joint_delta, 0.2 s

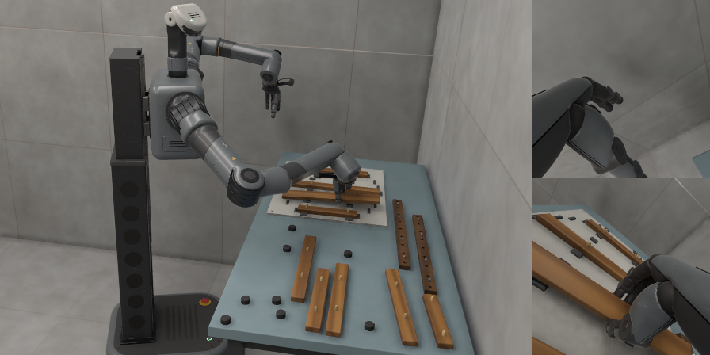R joints 30 56 -30 101 98 -56 -45, 582 -158 44, 9 26 -96, 32 91 27, 30, tips 17 25 123, 26 71 125, 6 71 124, -13 41 59. L joints 75 108 -76 114 -111 88 -80, 462 449 167, 0 0 -100, -26 -97 0, 96, tips 17 13 122, 29 -106 123, 6 -107 125, -18 -107 121. Torso joints 594. Base. Camera 20 -1840 814, 17 91 -38, 99 -16 4

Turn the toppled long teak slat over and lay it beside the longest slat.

R506512510517501494525485t502516496i499491498m500490497r500501499 L500501500501500500500500 B500500500
